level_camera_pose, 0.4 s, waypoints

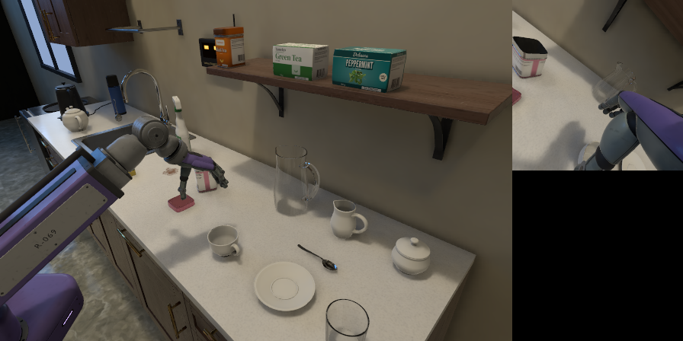R -173 443 738, 0 100 -1, 82 0 58, 93, tips 15 -10 122, 21 103 119, 4 105 123, -13 105 119, -28 102 98. Camera 619, -2 47 88, 100 5 0
R457611435500600499582500558093t500500500i500500500m500500500r500500500l500500500

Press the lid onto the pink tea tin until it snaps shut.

R434613464500600499578500562093
